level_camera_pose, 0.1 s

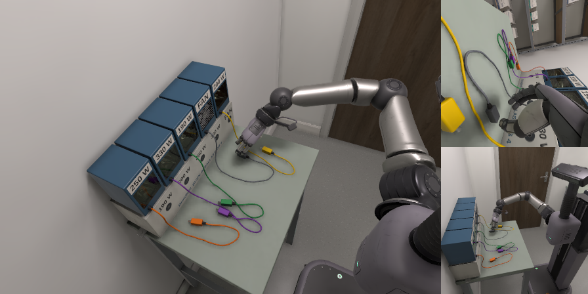R -12 679 550, -46 87 16, -56 -14 -82, 28, tips 13 19 104, 20 59 105, 5 59 105, -8 34 55. Base. Camera 1579, -10 77 63, 99 13 0
R497670387454587516444486418028t500500500i500500500m500500500r500500500 B500500500

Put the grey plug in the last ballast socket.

R497674387454588516444486418028
